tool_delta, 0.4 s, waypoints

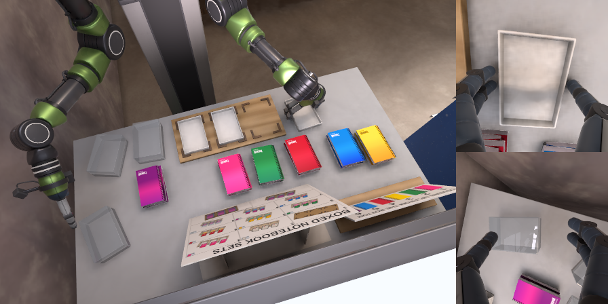R -508 720 154, -19 91 -37, -61 19 77, 102, tips 0 -60 146, 12 59 147, -12 59 146. L 236 862 551, -4 99 14, 95 0 31, 103, tips 0 61 146, 12 -59 147, -12 -60 147. Base. Camera 881, -5 91 40, 100 6 0

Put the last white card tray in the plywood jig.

R500501500500500500501t500500500i500500500m500500500 L500500500500500500491t500494500i500506500m500505500 B500500500
